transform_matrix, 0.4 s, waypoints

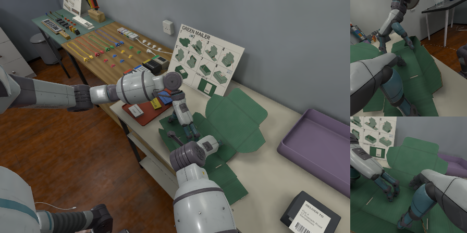R 589 -56 46, 4 35 -94, 99 -10 0, 112, tips 21 -8 153, 30 124 154, 6 123 155. L 595 94 8, -19 -1 -98, 0 100 -1, 119, tips 22 32 141, 30 -143 144, 8 -152 137. Base. Camera 295 -381 778, 33 57 -75, 81 -58 -7
right matrix: 0.097 0.995 0.037 0.589 0.933 -0.104 0.345 -0.056 0.347 0.001 -0.938 0.046; gripper: 0.112; thumb: 0.021 -0.008 0.153; index: 0.030 0.124 0.154; middle: 0.006 0.123 0.155
left matrix: -0.982 0.002 -0.189 0.595 0.004 1.000 -0.010 0.094 0.189 -0.010 -0.982 0.008; gripper: 0.119; thumb: 0.022 0.032 0.141; index: 0.030 -0.143 0.144; middle: 0.008 -0.152 0.137
base: 0.000 0.000 0.000

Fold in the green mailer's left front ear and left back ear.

right matrix: 0.023 0.999 0.035 0.591 0.937 -0.034 0.348 -0.048 0.348 0.025 -0.937 0.033; gripper: 0.097; thumb: 0.021 -0.001 0.153; index: 0.030 0.118 0.155
left matrix: -0.978 0.002 -0.208 0.592 -0.003 1.000 0.021 0.093 0.208 0.021 -0.978 -0.008; thumb: 0.022 0.025 0.144; index: 0.029 -0.142 0.144; middle: 0.006 -0.148 0.141
